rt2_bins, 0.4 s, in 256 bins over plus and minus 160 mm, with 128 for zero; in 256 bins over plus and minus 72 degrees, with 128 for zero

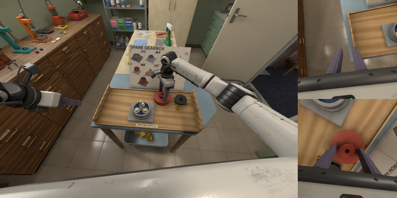R 572 -141 57, 1 0 -100, 98 18 1, 72. L 451 318 189, 49 -11 -87, -21 -98 0, 30. Base. Head -5 52. Camera 145 -7 573, 61 -6 -79, -9 -100 0

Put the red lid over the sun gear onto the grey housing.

0 128 128 129 128 128 129 186 128 128 128 128 128 128 196 128 128 128 128 128
